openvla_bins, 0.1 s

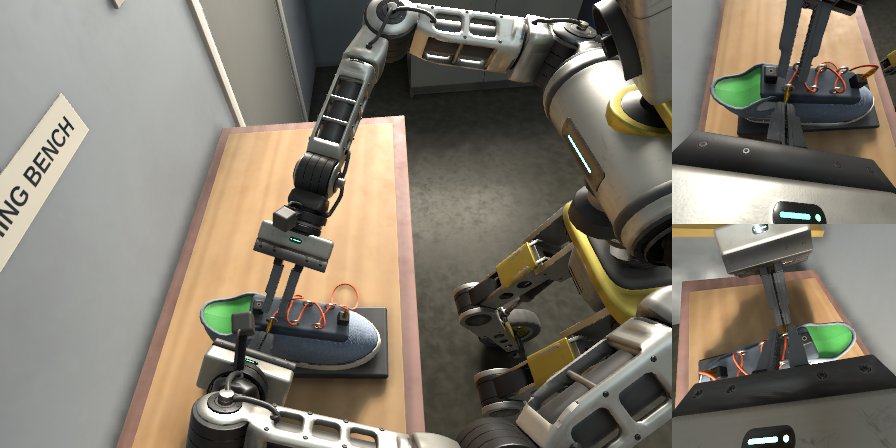R -92 125 646, -31 95 -1, -95 -31 -1, 12. L -108 177 637, 5 -16 99, 95 31 1, 2. Base. Camera 740, -13 -61 -78

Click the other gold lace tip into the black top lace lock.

127 128 125 126 123 122 29 127 130 125 129 124 123 1 128 128 128
